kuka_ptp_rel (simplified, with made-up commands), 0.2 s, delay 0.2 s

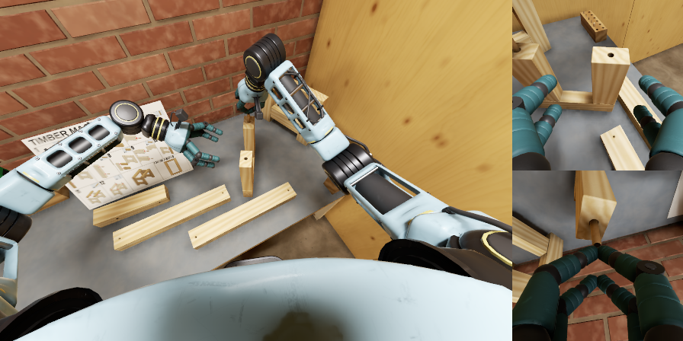R joints 52 6 -36 87 26 -98 -55, 604 -46 1056, 45 14 -88, -10 99 11, 0, tips 18 -6 131, 19 6 131, -19 5 131, -19 -7 132. L joints 57 50 -66 95 123 -62 19, 468 72 1022, -11 -84 -53, -99 12 1, 83, tips 19 50 131, 19 -50 131, -19 -49 132, -19 50 131. Torso joints 764. Base. Camera 122 -8 1448, 51 -7 -86, -13 -99 0

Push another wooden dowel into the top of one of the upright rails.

R: PTP_REL {A1 -0.78, A2 0.22, A3 -0.28, A4 -0.05, A5 -0.24, A6 0.86, A7 0.01}
R: SET_thumb({thumb_x -0.1, thumb_y 5.6, thumb_z -3.0})
R: SET_index({index_x 0.0, index_y -9.3, index_z -4.9})
R: SET_middle({middle_x 0.0, middle_y -9.4, middle_z -5.7})
R: SET_ring({ring_x 0.0, ring_y 9.5, ring_z -5.6})
L: PTP_REL {A1 0.03, A2 -0.12, A3 -0.01, A4 -0.21, A5 0.02, A6 -0.09, A7 -0.06}
L: GRIP(83.8)
